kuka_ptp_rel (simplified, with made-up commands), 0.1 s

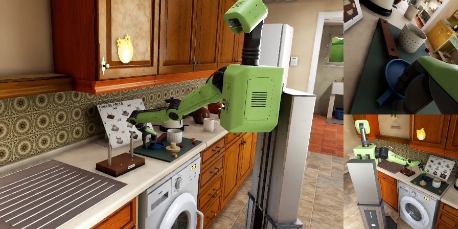R joints 38 43 29 -93 116, 364 -648 30, 0 0 -100, -87 -49 0, 22, tips 15 28 125, 24 65 125, 6 66 125, -10 40 66. Torso joints 922. Base. Camera 489 988 605, -15 -96 -22, -99 15 4

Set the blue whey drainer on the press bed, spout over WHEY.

PTP_REL {A1 -0.13, A2 0.00, A3 0.08, A4 0.17, A5 0.08}
GRIP(22.0)
